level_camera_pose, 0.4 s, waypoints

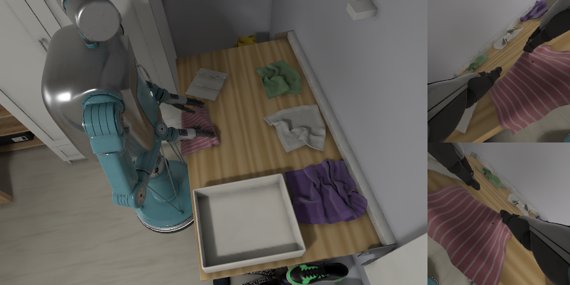R -221 1111 720, 5 100 7, 97 -6 25, 29, tips 55 104 75, 27 144 97, 4 153 102. L -263 1099 886, 7 100 -3, -96 6 -26, 32, tips 64 -97 78, 26 -139 101, 4 -150 106. Base. Camera 1915, -9 84 54, 99 11 0
R445778430505600507597494525029t500500500i500500500m500500500 L434775472507600497404506474032t500500500i500500500m500500500 B500500500

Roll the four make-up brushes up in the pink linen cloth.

R445778430505600507597494525030 L434775472507600497404506474030t492494496i501496496m500496496 B495497500
